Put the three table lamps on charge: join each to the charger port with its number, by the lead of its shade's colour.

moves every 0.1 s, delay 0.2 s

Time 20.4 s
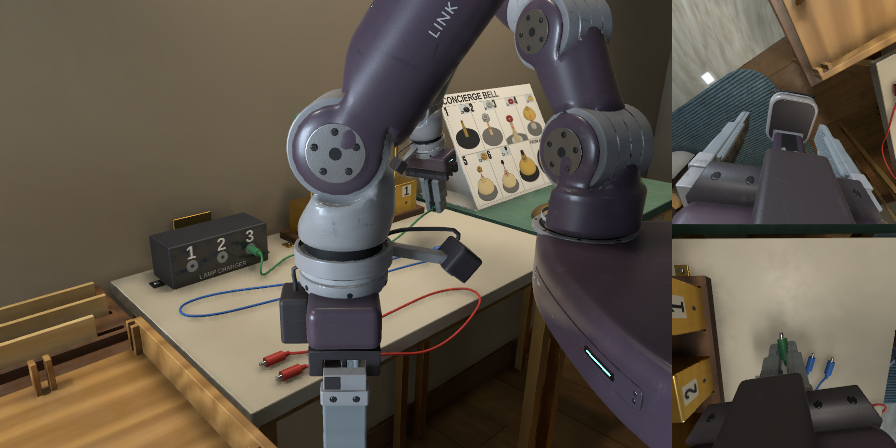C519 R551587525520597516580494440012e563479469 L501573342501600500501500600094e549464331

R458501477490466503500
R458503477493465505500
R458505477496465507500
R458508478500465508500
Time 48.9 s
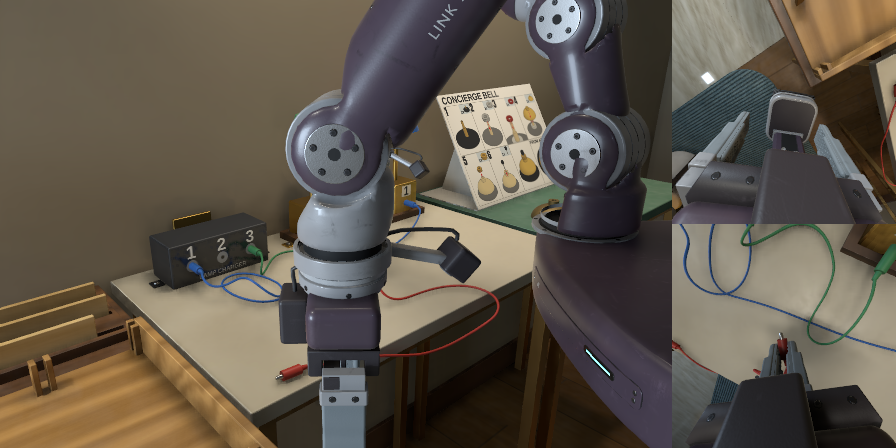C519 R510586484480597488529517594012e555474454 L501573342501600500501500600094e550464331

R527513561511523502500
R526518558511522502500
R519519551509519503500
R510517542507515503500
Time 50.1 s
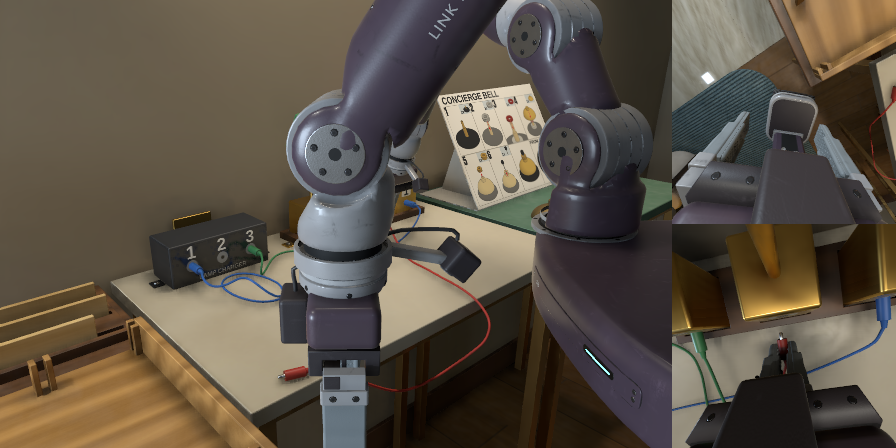C519 R524596532480595524577500564012e559487473 L501573343501600500501500600094e550464331

R501500509
R500500507
R498500505501500500500
R497499504
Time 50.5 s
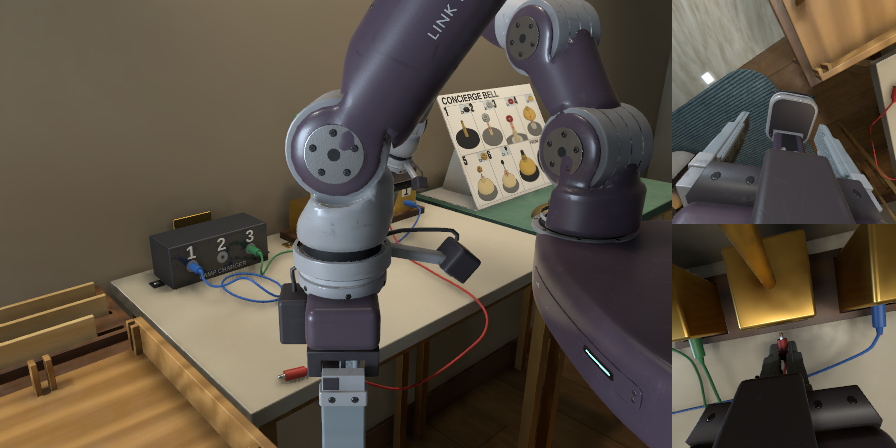C519 R524596535480595524577500564012e559489475 L501573342501600500501500600094e550464331

R496499504
R495499505
R493498508
R492498509
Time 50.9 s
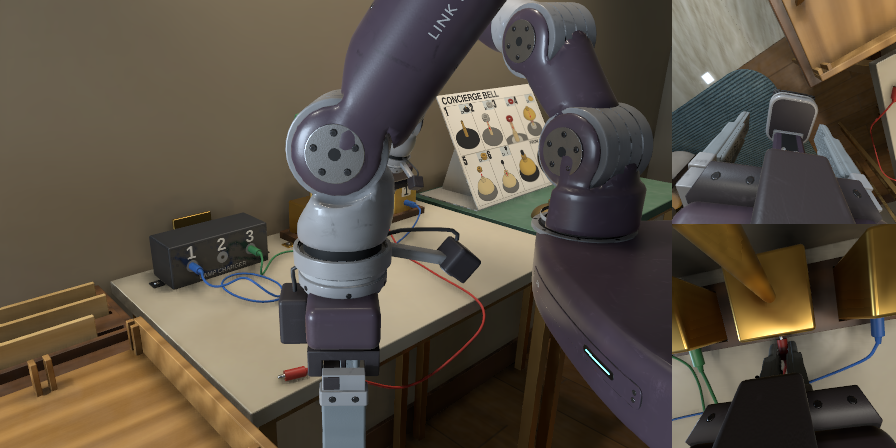C519 R522597538481595524577499564012e558490476 L501573342501600500501500600094e550464331

R493498508
R495498506
hold
hold
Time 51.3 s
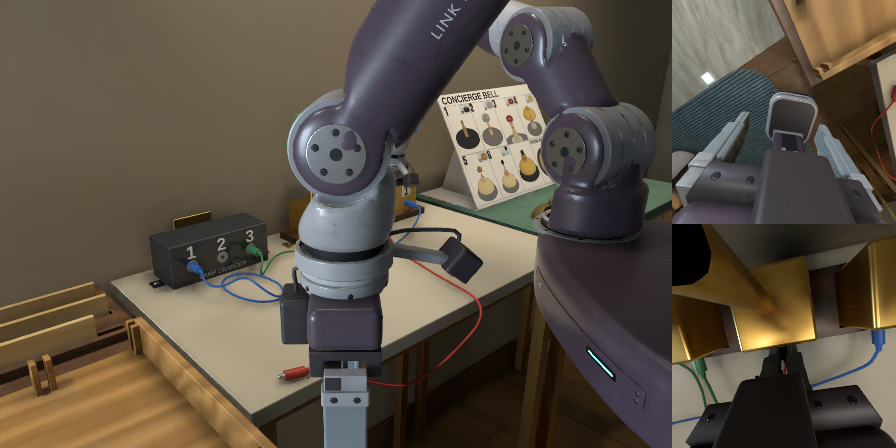C519 R521597540482596523577499564012e556492478 L501573342501600500501500600094e550465331

R500499501
R502500497
R503500496
hold
hold
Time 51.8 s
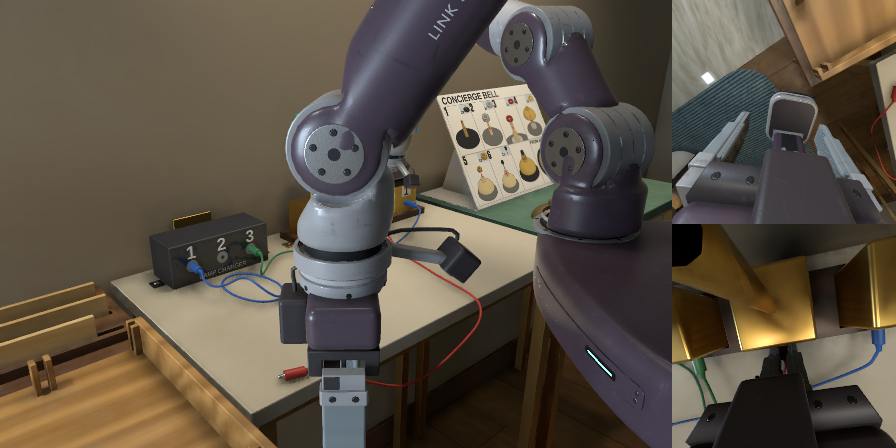C519 R521597540481595524577499564012e557491477 L501573343501600500501500600094e549465331

R502499497499500500519
hold
hold
hold
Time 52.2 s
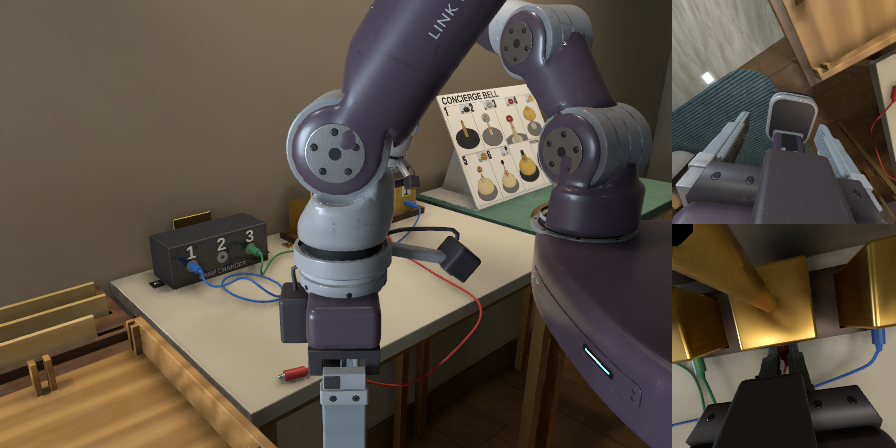C519 R521597539481595524577499564030e557491477 L501573343501600500500500600094e550464331

R502499497500499501500
R507491492500497500500
R511482484499494499500
R513475471497490498500
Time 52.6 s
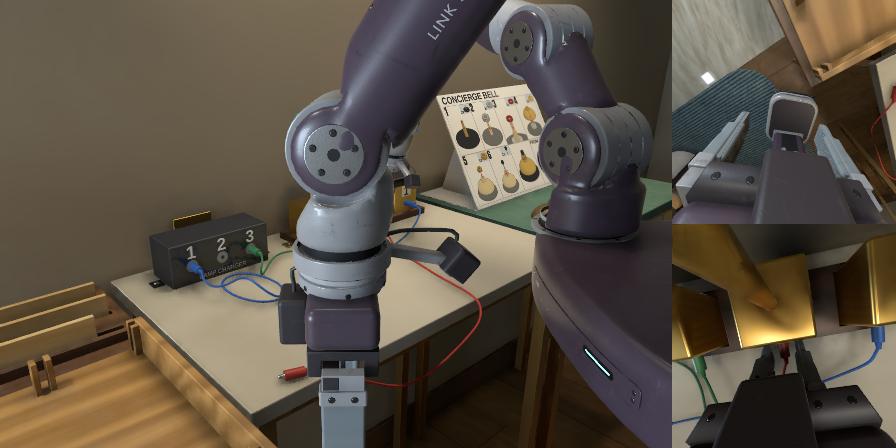C519 R521596539481595524577499564031e557491477 L501573342501600500501500600094e550464331

R511475458495486496500
R501483445494484495500
R490493436493484493500e482491487 Le491506508
R485499433493484492500
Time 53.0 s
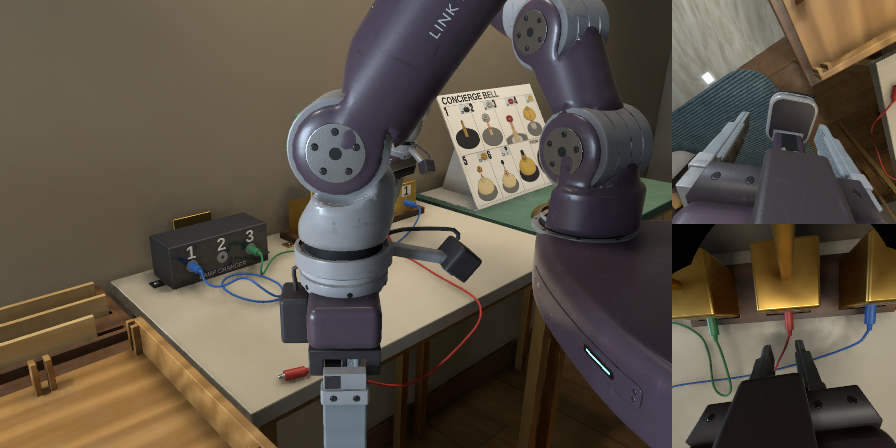C519 R525588529481596518568499574031e561481469 L501573343501600500501500600094e550464331

R483501433493484491500
R484501433494483491500
R484500432495483492500
R484500432496484493500
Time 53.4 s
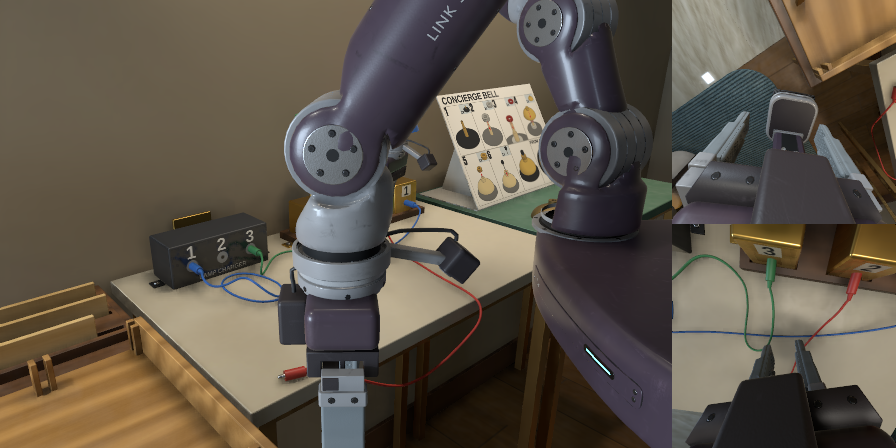C519 R519586503489599506549500587031e556474459 L501574342501600500501500600094e550465331

R483501433497484494500
R482501433497484496500
R482501433497484498500
R481500433498484501500
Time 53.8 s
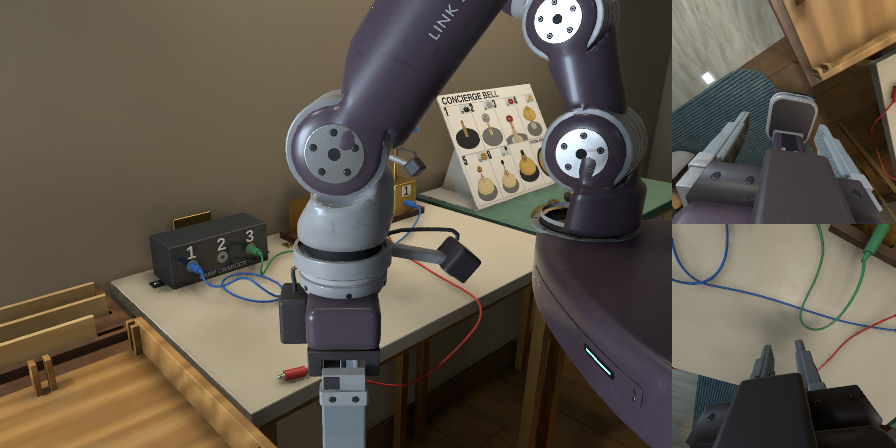C519 R511586476499600501527500596031e549471446 L501573342501600500501500600094e550465331

R481500433498484504500
R480500433498484507500
R480500433498484510500
R479501433498484512500
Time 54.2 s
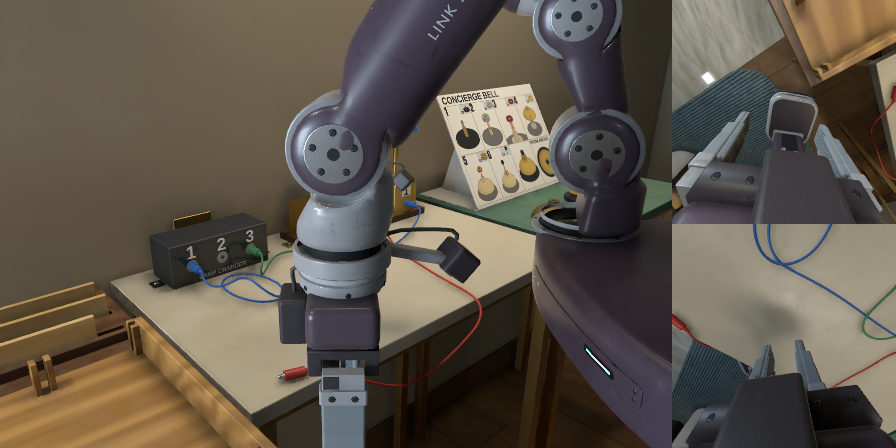C519 R503586450498600499505501600031e545470433 L501573342501600500501500600094e550465331

R479502434497484513500
R481508437497484513500
R483515444497484513500
R488517458498487510500
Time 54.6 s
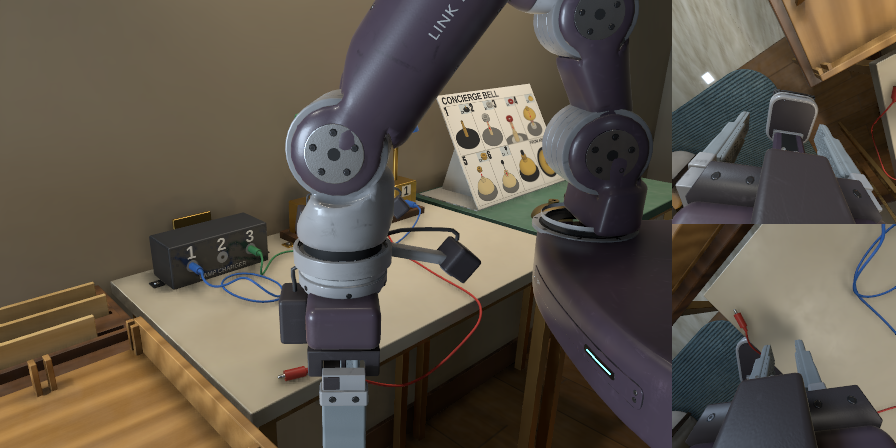C519 R493586423484599495482502598031e544470421 L501573342501600500501500600094e550465331

R493515471499491506500
R497509484499495503500
R499503492
hold
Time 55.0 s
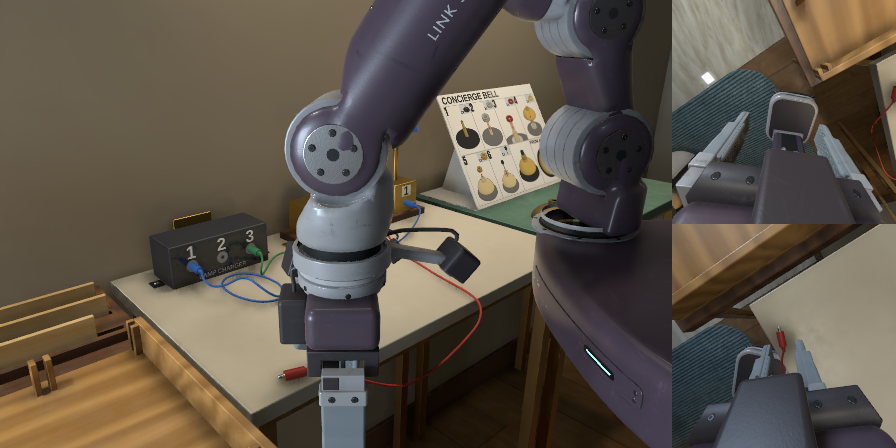C519 R488593406472595489464500593031e541477414 L501573342501600500501500600094e550465331

hold
R500511499
R500522500501501500500
R500526500
